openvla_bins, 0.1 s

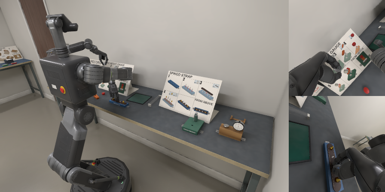R -243 27 1432, 7 89 45, 30 42 -86, 6, tips 15 36 124, 23 56 125, 6 58 125, -10 43 56, -22 41 51. L -375 -305 1529, 8 89 46, -78 34 -53, 6, tips 14 -34 124, 24 -54 126, 6 -57 125, -10 -43 56, -22 -42 51. Base. Camera 699, -7 -89 -45

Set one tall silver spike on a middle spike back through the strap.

128 128 128 131 152 140 0 128 128 128 128 128 128 128 127 128 128 128 128 128 128 128 128 128 128 128 128 128 0 128 128 128 128 128 128 128 128 128 128 128 128 128 128 128 128 128 128
